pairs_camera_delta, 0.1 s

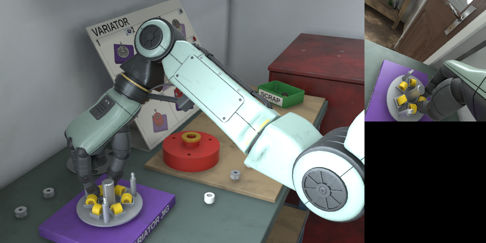R -140 109 741, -6 85 52, -83 25 -51, 1, tips 20 42 149, 21 70 150, 8 54 75, -14 52 67. Camera 1278, 0 -90 -43

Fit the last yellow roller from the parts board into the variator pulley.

position x=+0 y=+0 z=+0 grip=-1 thumb thumb_x=+0 thumb_y=+1 thumb_z=+0 index index_x=+0 index_y=-1 index_z=+0 middle middle_x=+0 middle_y=+0 middle_z=+1 ring ring_x=+0 ring_y=+0 ring_z=+0
